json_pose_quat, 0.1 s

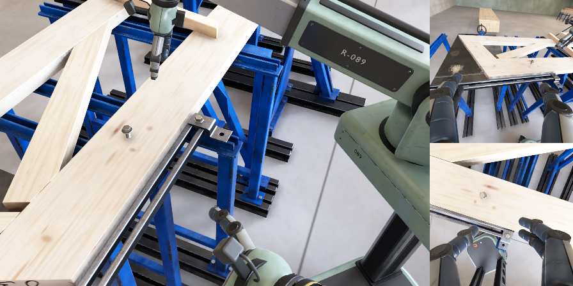R 474 -573 261, 19 -4 -98, -42 -90 -5, 69, tips 0 -48 146, 12 37 147, -12 37 147. L 586 -43 346, 45 -76 -48, -84 -54 5, 126, tips 0 75 145, 12 -74 147, -12 -74 147. Camera 634 165 782, -26 -63 -73, -93 37 1
{"right": {"position": [0.474, -0.573, 0.261], "rotation": [0.003, -0.971, 0.219, -0.096], "gripper": 0.069, "thumb": [0.000, -0.048, 0.146], "index": [0.012, 0.037, 0.147], "middle": [-0.012, 0.037, 0.147]}, "left": {"position": [0.586, -0.043, 0.346], "rotation": [0.266, 0.760, -0.401, 0.437], "gripper": 0.126, "thumb": [0.000, 0.075, 0.145], "index": [0.012, -0.074, 0.147], "middle": [-0.012, -0.074, 0.147]}}

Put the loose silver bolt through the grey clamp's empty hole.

{"right": {"position": [0.530, -0.572, 0.236], "rotation": [-0.008, -0.951, 0.303, -0.060], "gripper": 0.050, "thumb": [0.000, -0.039, 0.146], "index": [0.012, 0.025, 0.147], "middle": [-0.012, 0.025, 0.147]}}
